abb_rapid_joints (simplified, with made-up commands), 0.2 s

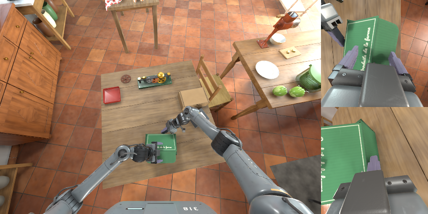R joints 36 11 -66 37 -65 8 14, 365 -21 70, -31 64 -70, 91 0 -41, 0. L joints -9 26 -41 111 -50 -48 6, 221 3 168, 4 -50 -86, -100 1 -6, 92. Torso joints 659. Base. Head 0 69. Camera 216 0 986, 36 0 -93, 0 -100 0
T_ROB_R: MoveAbsJ [36.2,10.8,-65.9,37.2,-64.6,8.3,13.9], v10, fine, tool0;
T_ROB_R: g_MoveTo 0.0;
T_ROB_L: MoveAbsJ [-8.8,26.2,-40.9,111.5,-49.8,-48.4,6.4], v10, fine, tool0;
T_ROB_L: g_MoveTo 91.9;
Set_torso [659.0];
Set_base [0.0,0.0,0.0];
Set_head [-0.1,68.7];

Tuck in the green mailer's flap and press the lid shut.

T_ROB_R: MoveAbsJ [35.7,11.4,-65.4,38.6,-64.4,7.6,14.4], v30, fine, tool0;
T_ROB_L: MoveAbsJ [-7.7,25.9,-41.3,109.2,-46.8,-47.4,3.4], v100, fine, tool0;
T_ROB_L: g_MoveTo 91.7;
Set_base [0.2,0.2,0.0];
Set_head [0.1,68.7];
